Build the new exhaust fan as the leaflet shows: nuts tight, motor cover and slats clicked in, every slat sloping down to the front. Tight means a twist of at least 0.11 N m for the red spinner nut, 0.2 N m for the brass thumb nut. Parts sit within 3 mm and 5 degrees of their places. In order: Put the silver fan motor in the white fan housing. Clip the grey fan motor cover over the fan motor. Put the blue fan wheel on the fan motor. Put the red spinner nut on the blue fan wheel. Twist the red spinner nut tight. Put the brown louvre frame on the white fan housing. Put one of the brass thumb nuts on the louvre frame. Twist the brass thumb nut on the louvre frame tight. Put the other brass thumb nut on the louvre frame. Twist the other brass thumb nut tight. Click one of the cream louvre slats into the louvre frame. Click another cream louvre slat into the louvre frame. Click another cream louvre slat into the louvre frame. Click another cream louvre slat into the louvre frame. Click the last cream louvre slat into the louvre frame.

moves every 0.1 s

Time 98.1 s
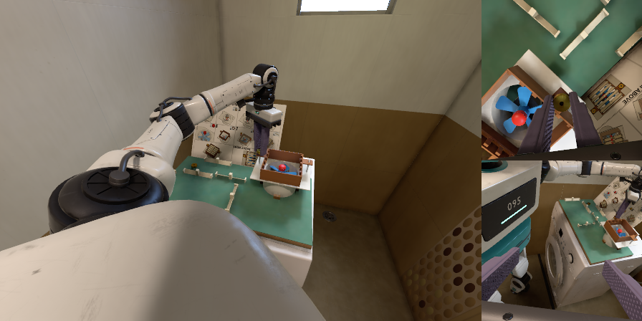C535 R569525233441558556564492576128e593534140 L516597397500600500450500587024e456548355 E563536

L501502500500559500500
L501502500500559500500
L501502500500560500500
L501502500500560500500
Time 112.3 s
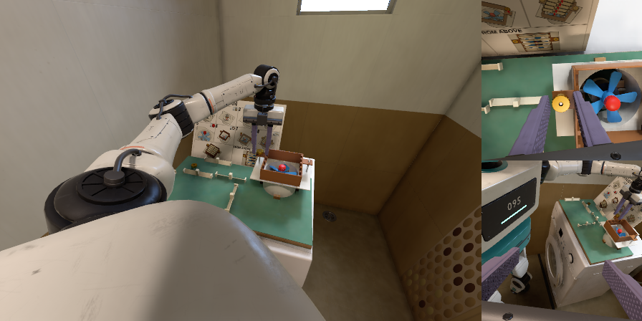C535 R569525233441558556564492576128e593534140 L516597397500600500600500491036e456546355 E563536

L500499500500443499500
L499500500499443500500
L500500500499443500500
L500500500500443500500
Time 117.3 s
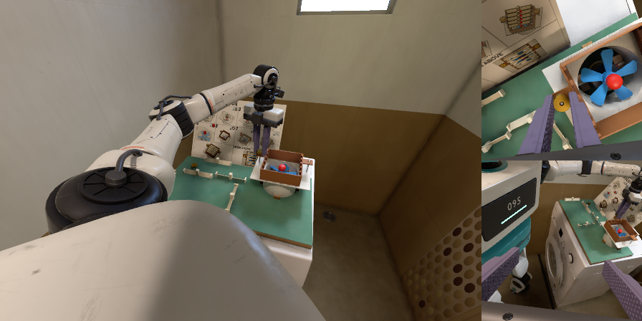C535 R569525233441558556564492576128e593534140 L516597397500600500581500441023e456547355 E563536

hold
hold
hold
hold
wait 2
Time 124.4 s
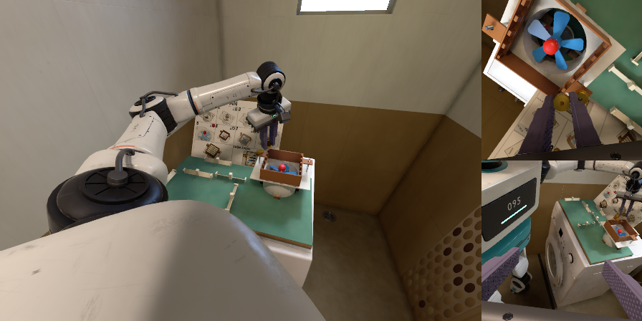C535 R569525233441558556564492576128e593534140 L526589396510594533418526449023e447544353 E563536

L545498486491460489500e552511508
L545498485488460491500e556507504
L545499484485459493500e561503500
L544499484484460496500
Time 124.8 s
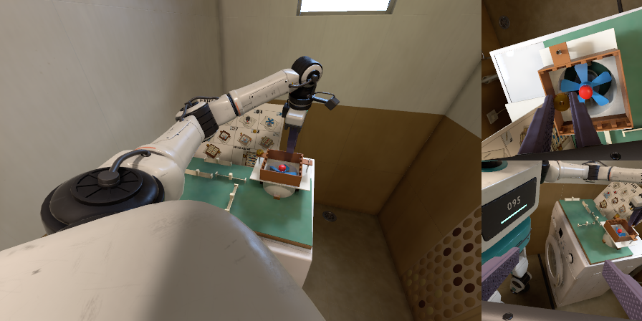C535 R569525233441558556564492576128e593534140 L545589390505598517467518407023e472547355 E563536

L540498485485463499500
L535499486487468500500
L524503490491477501500
L513508495495486501500
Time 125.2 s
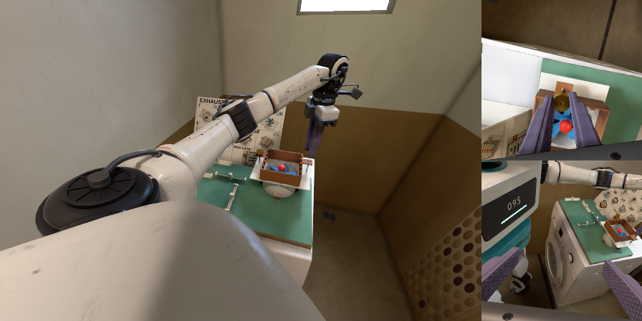C535 R569525233441558556564492576128e593534140 L558589385500600501508501400023e495545350 E563536

L505510498498494500500
L502510500
L500506501
L499502500500500500500
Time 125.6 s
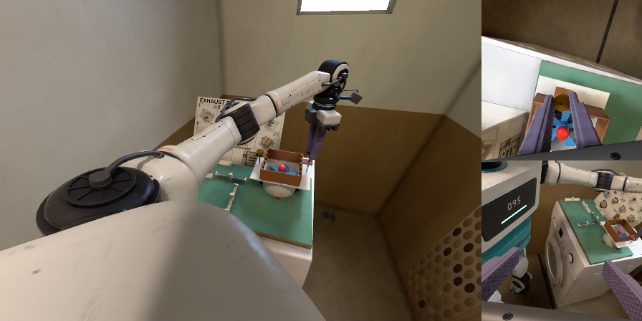C535 R569525233441558556564492576128e593534140 L559593384500600500511500401023e496546349 E563536

hold
hold
hold
L500501499499500500500
hold
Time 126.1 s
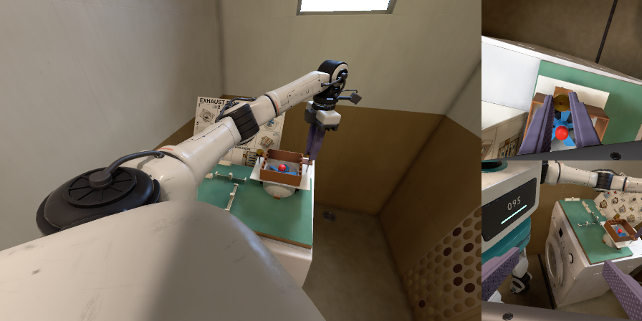C535 R569525233441558556564492576128e593534140 L559593384500600499511499401023e496546349 E563536

L500501498
L500503499
L500505500
L500507500
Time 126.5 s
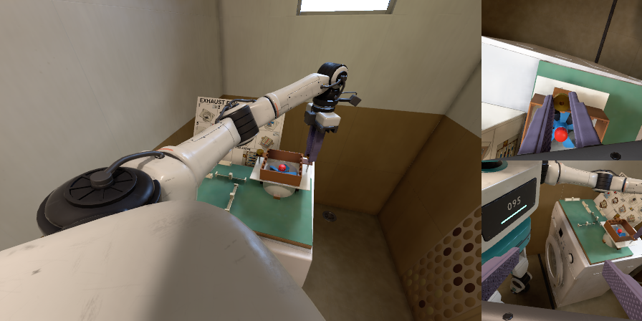C535 R569525233441558556564492576128e593534140 L559595384500600499511499401023e496547349 E563536

L500508500
L500506500
L500504499
hold
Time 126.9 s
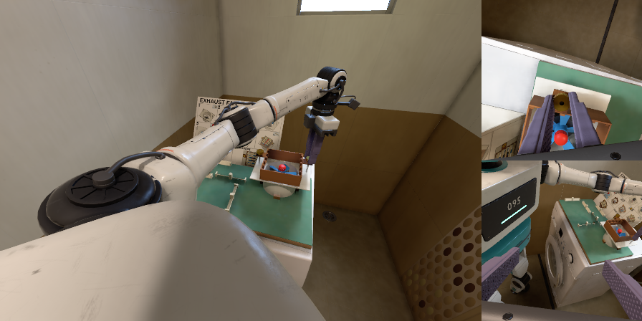C535 R569525233441558556564492576128e593534140 L559597384500600499511499401023e495548350 E563536

L500501500
hold
hold
L500501500500524500500
L500501500500548500500
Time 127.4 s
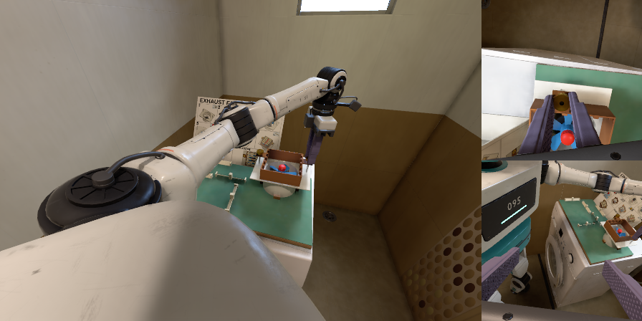C535 R569525233441558556564492576128e593534140 L559597384500600499486499401023e495548350 E563536

L500501500500557499500
L500501500500558499500
L500501500499558500500
L500501500500558500500
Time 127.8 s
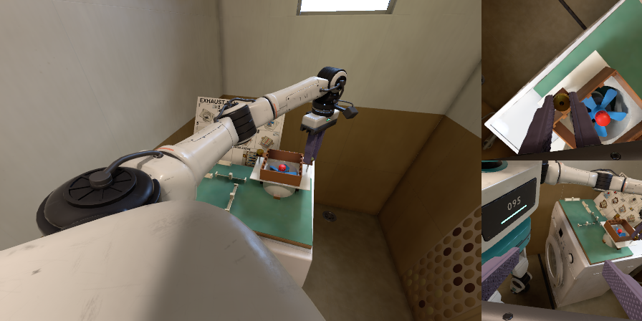C535 R569525233441558556564492576128e593534140 L559597384500600499416499446023e495546350 E563536

L500501501500558499500
L500501501499558499500
L500501501500559499500
L501501500500559499500
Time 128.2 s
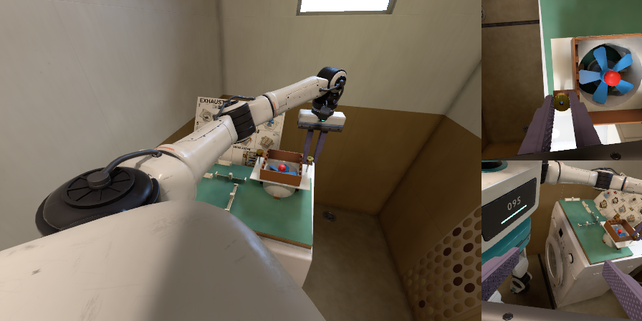C535 R569525233441558556564492576128e593534140 L559597384500600499405500531023e494545350 E563536

L501501500500558499500
L501501500500558499500
L501501500499558499500
L501501500499558499500
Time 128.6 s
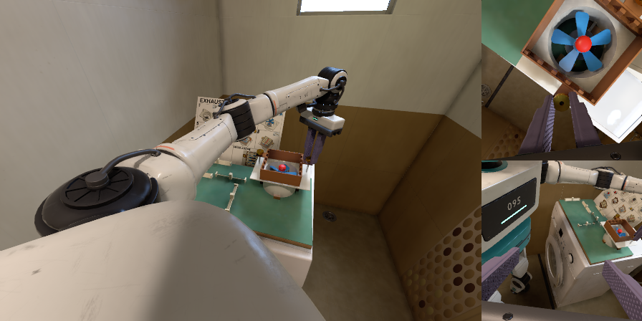C535 R569525233441558556564492576128e593534140 L559597384499600499463500593023e494544350 E563536

L501501500499558499500
L501501500499558499500
L501501500499558499500
L501501500499559499500
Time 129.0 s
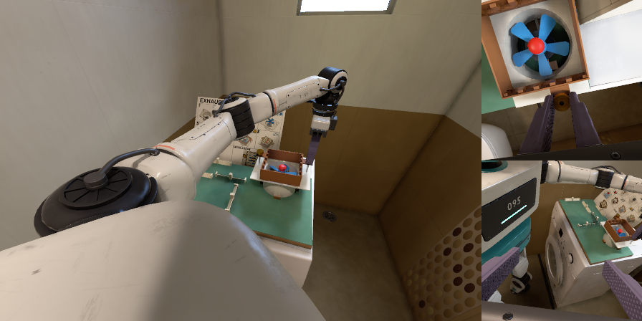C535 R569525233441558556564492576128e593534140 L559597384499600500547501588023e494543351 E563536

L501501500499559499500
L501501499499558499500
L500501499499558499500
L500501499500558499500
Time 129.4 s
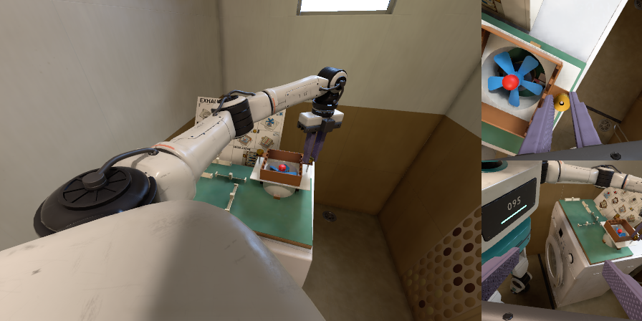C535 R569525233441558556564492576128e593534140 L559597384500600499598500520023e493542351 E563536

L500501499500558499500
L500501500499558499500
L500501500499559500500
L500501500500555500500
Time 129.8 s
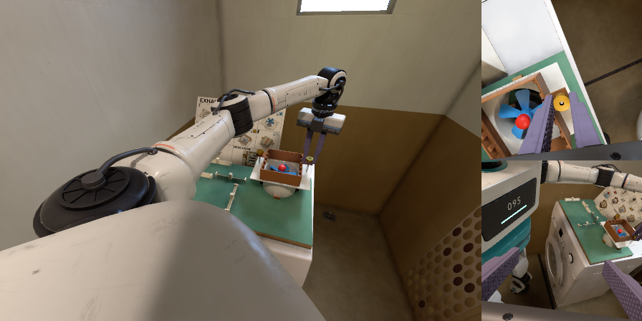C535 R569525233441558556564492576128e593534140 L559597384500600499578500438023e493542351 E563536

L500501500500534499500
hold
L500501500500502500500
hold
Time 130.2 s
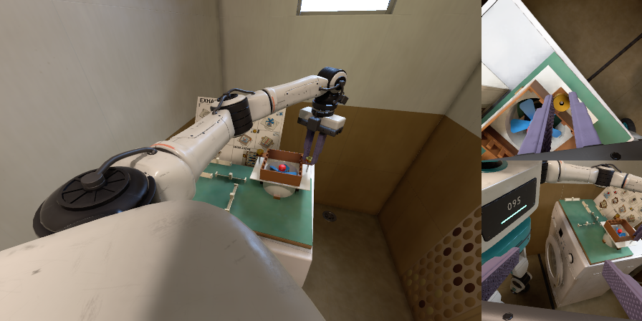C535 R569525233441558556564492576128e593534140 L559597384500600499564500423023e493541351 E563536

hold
L500501500500500500513
hold
hold
L500501500
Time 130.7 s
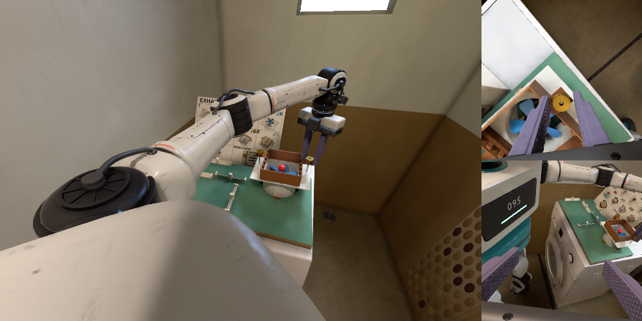C535 R569525233441558556564492576128e593534140 L559597384500600499564500423036e493542351 E563536

L500500500500495500500
L500500500500476500500
L500500500500455500500
L500500500500445500500
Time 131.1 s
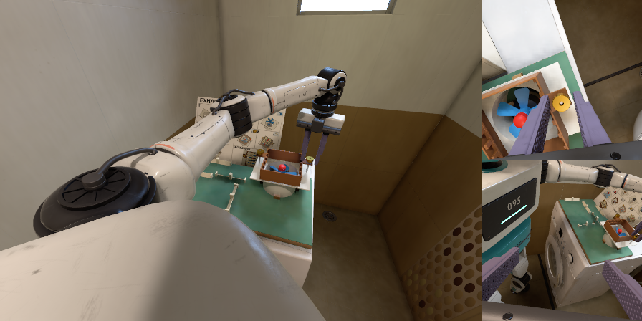C535 R569525233441558556564492576128e593534140 L559597384500600499591500460036e493542351 E563536

L500500500500443501500
L500500500500443501500
L501500500500443500500
L500500500500443500500
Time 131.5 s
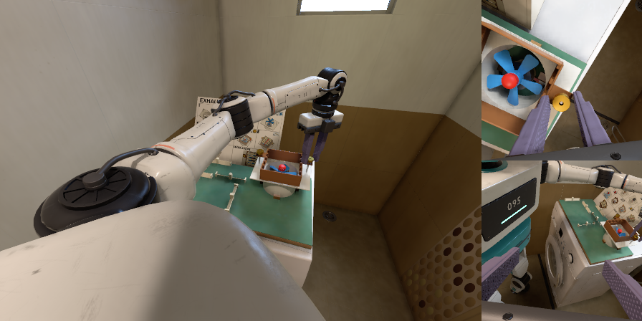C535 R569525233441558556564492576128e593534140 L559597384500600499590500543036e493542351 E563536

L500499500500443500500
L500499500500444500500
L501500500500444501500
L500500501500443501500
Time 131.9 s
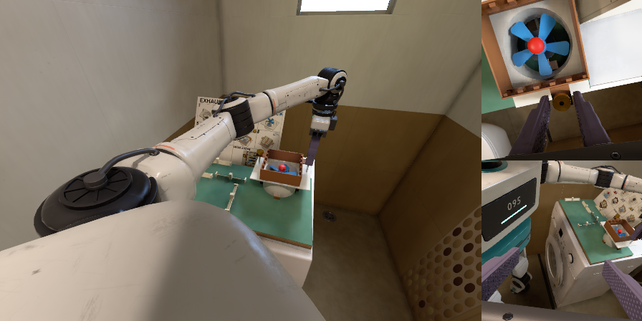C535 R569525233441558556564492576128e593534140 L559597384499600499527501596036e494543350 E563536

L500500500500443500500
L500500500500443500500
L500500500500443501500
L500500500500443501500
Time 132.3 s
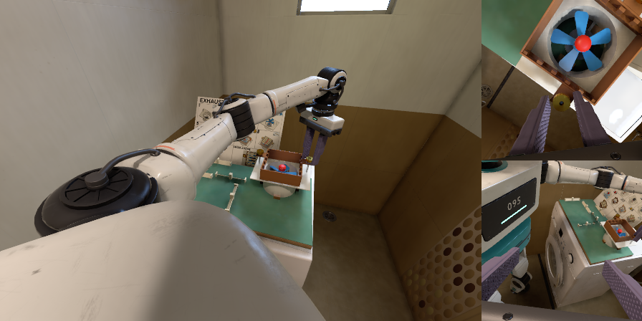C535 R569525233441558556564492576128e593534140 L559597384500600499445501583036e494544350 E563536

L500500500501444500500
L499500501501444500500
L500500501500443501500
L500500500499443501500
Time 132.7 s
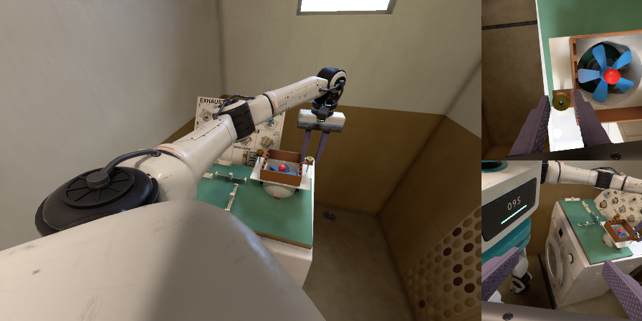C535 R569525233441558556564492576128e593534140 L559597384500600499401500513036e494545350 E563536

L500500499500443500500
L499500500501443501500
L499500500500447501464e502507498
L501500499500467500500
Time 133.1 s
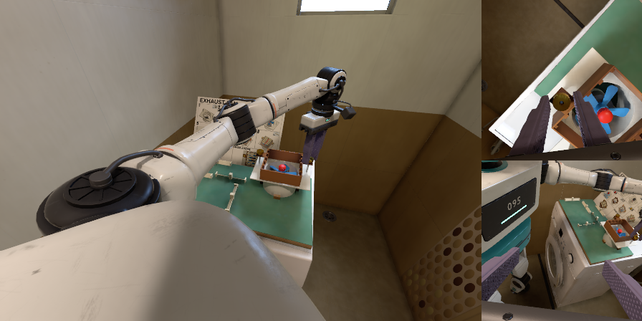C535 R569525233441558556564492576128e593534140 L559597384500600499421499439036e494546350 E563536

L500501500500488500500
hold
hold
hold
L500500500500504500500
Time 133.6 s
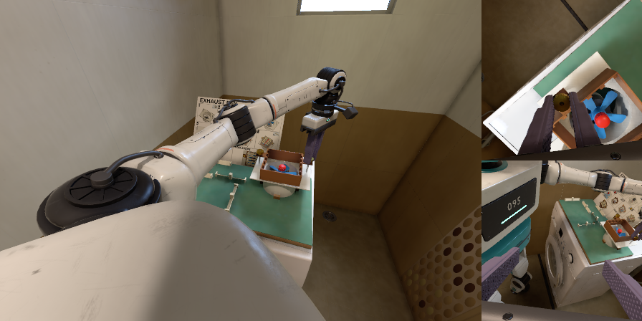C535 R569525233441558556564492576128e593534140 L559597384500600499424500435023e494547350 E563536

L500500500500524500500
L500500500500546500500
L500500501500555500500
L500500501500556500500
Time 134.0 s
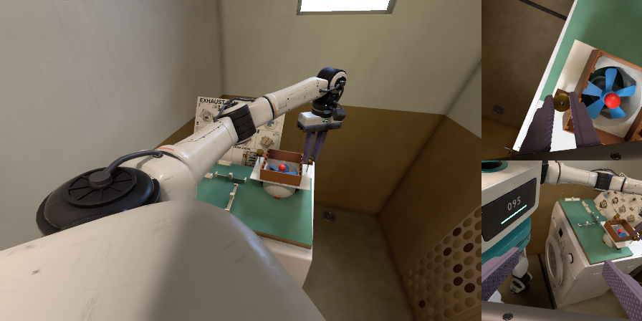C535 R569525233441558556564492576128e593534140 L559597384500600499401500486023e495546350 E563536

L500500500500557499500
L500500500500557499500
L501500500499557499500
L501500500499557499500
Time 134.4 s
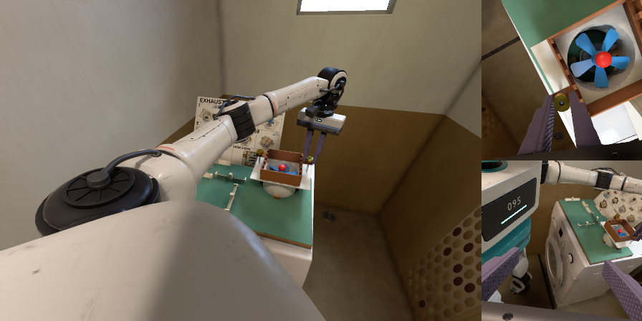C535 R569525233441558556564492576128e593534140 L559597384499600499425500566023e494545350 E563536

L501500500500557499500
L501500499500557499500
L501500499499557499500
L501500499499557499500
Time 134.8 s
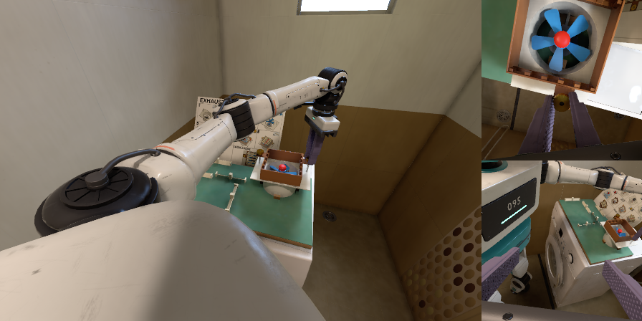C535 R569525233441558556564492576128e593534140 L559597384499600500500500600023e494544350 E563536

L500500499499557499500
L500500499499557499500
L500500499499557499500
L500500499499557499500
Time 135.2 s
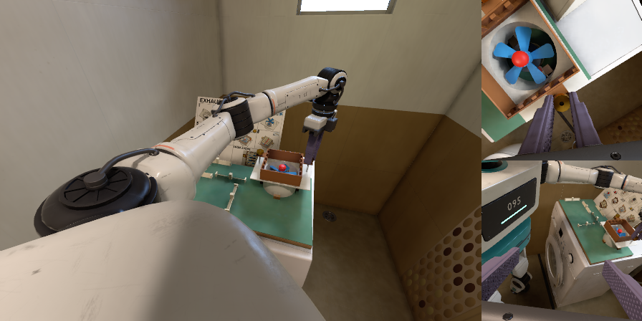C535 R569525233441558556564492576128e593534140 L559597384500600500576500565023e493543351 E563536

L500500499499557500500
L500500499500557500500
L500500499500557499500
L500500499500557499500
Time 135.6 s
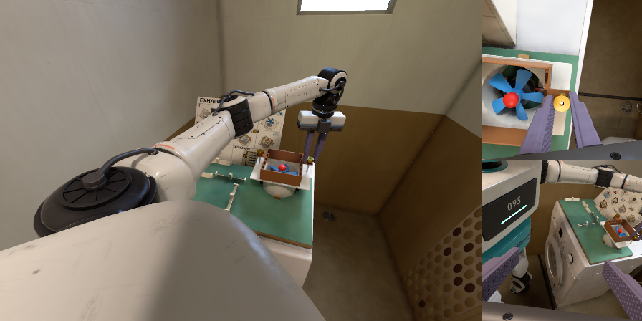C535 R569525233441558556564492576128e593534140 L559597384500600499599500485023e493542351 E563536

L500500500500557500500
L499500500499553500500
L499500500499533500500
hold
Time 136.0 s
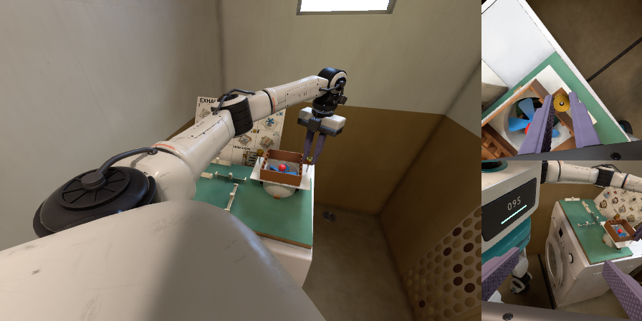C535 R569525233441558556564492576128e593534140 L559597384500600499565500424023e493542351 E563536

hold
L500500500500500500500
hold
L499500500500500500513
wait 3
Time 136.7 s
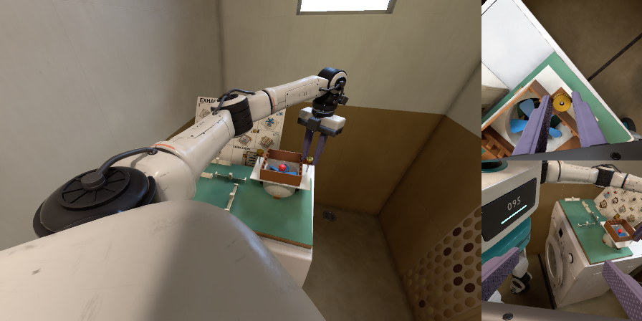C535 R569525233441558556564492576128e593534140 L559597384499600499564500423036e493542351 E563536

L500500500500496500500
L501500500500476500500
L501500499500455500500
L500500499500445500500
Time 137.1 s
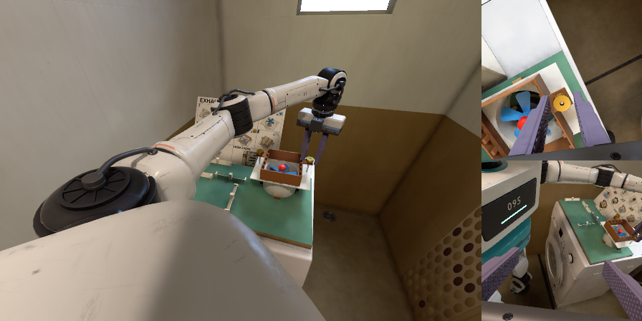C535 R569525233441558556564492576128e593534140 L559597384500600499587500450036e493542351 E563536

L500500500500443500500
L500500501500443500500
L501499500500443501500
L501499500500443501500
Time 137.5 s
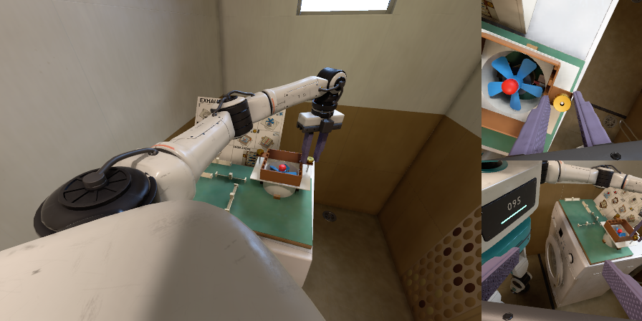C535 R569525233441558556564492576128e593534140 L559597384500600499594501533036e493543351 E563536

L501500500500444500500
L500500500500444500500
L500500500500443500500
L500500500500443501500
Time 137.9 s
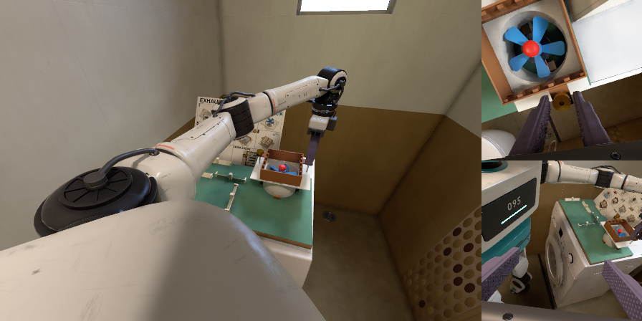C535 R569525233441558556564492576128e593534140 L559597384500600499537501593036e494543351 E563536

L500500501500443501500
L500500501500443500500
L500500500500443500500
L500500500500443501500
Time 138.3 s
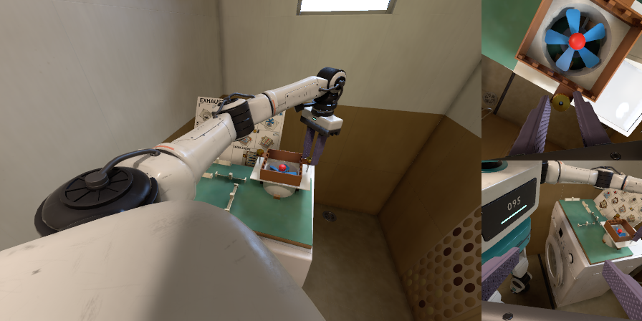C535 R569525233441558556564492576128e593534140 L559597384500600499454501589036e494544350 E563536

L500500500500444501500
L499500500501444501500
L499500500501443501500
L500500500500443500500
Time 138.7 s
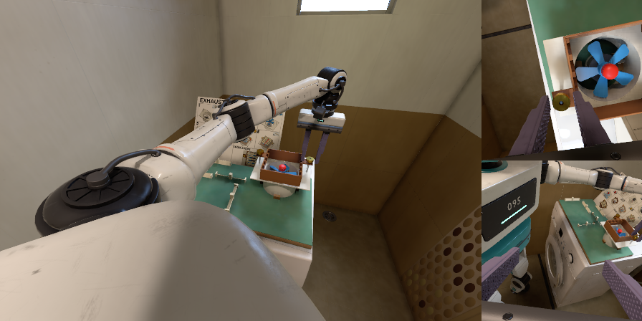C535 R569525233441558556564492576128e593534140 L559597384500600499403500524036e494545350 E563536

L500500500500443500500
L499500500500443501500
L500500500500447501464
L500500500500467500500
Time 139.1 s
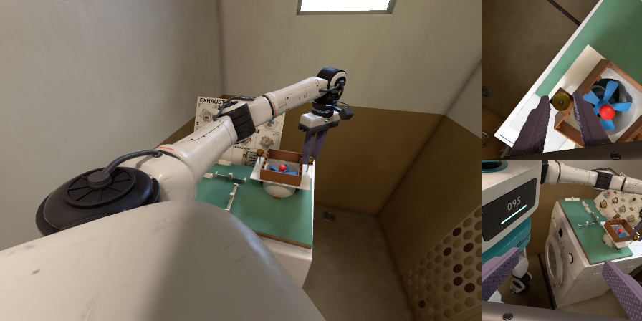C535 R569525233441558556564492576128e593534140 L559597384500600499417499444036e494546350 E563536

L500500500500488500500
hold
L500500500500504500500
L500500500500525500500
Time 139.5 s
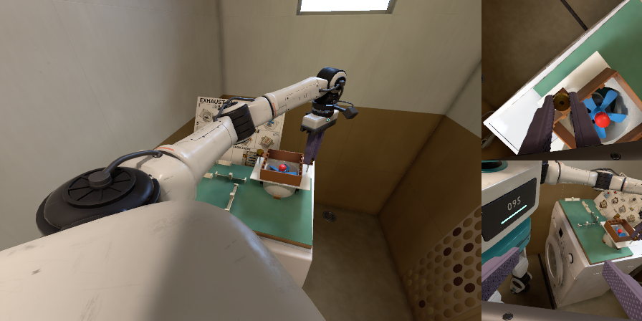C535 R569525233441558556564492576128e593534140 L559597384500600499423500437023e494546350 E563536

L500500500500546500500
L500500500500555500500
L500500500500556499500
L500500500500557499500
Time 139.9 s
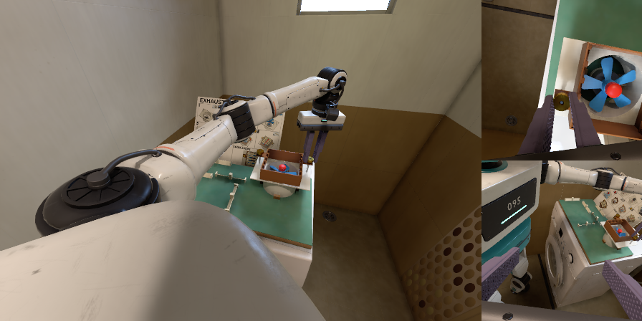C535 R569525233441558556564492576128e593534140 L559597384500600499400500507023e494545350 E563536

L500500500500557499500
L500500500499557499500
L500500500499557499500
L500500500500557499500
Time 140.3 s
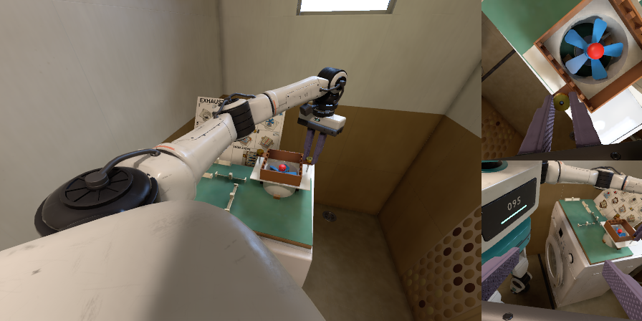C535 R569525233441558556564492576128e593534140 L559597384500600499440500580023e494544350 E563536

L500500500500557499500
L500500500500557499500
L500500500499557499500
L500500500499557499500
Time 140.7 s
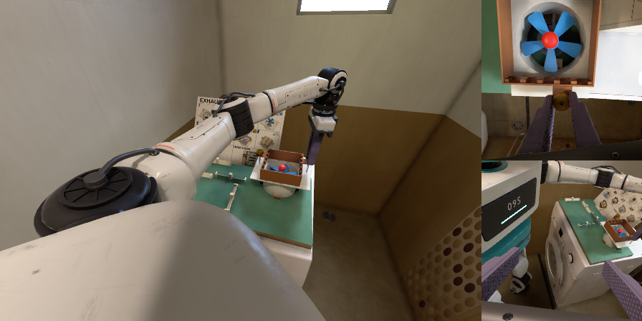C535 R569525233441558556564492576128e593534140 L559597384500600499522501598023e493543351 E563536

L500500499500556500500
L500500499500556500500
L500500499500557499500
L499500500500557499500
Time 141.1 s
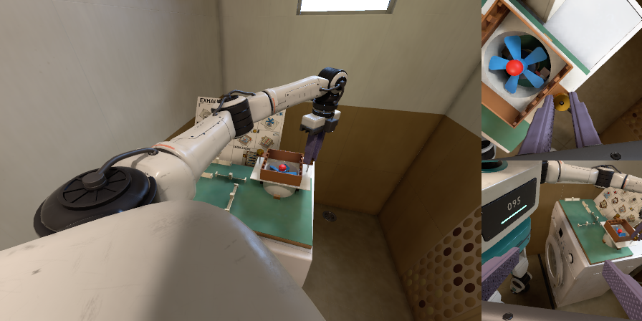C535 R569525233441558556564492576128e593534140 L559597384500600499588500548023e493542351 E563536

L499500500500557500500
L499500500500557500500
L500500500500557499500
L500500500500557499500
